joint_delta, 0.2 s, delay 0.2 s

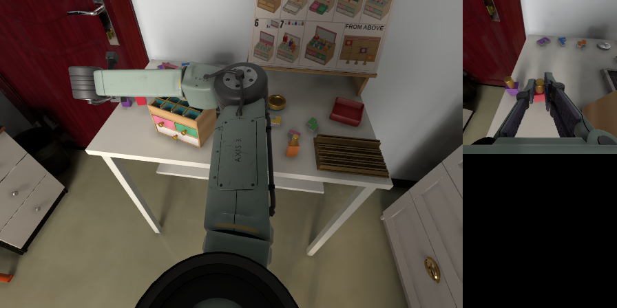R joints 20 99 -97 91 -137 78 90, 926 203 107, 81 -14 -57, -17 -99 0, 16. Torso joints 618. Base. Camera 232 -12 542, 63 -10 -77, -16 -99 0

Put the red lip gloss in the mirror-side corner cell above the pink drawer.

R471569551544582692591494 T499 B500500500
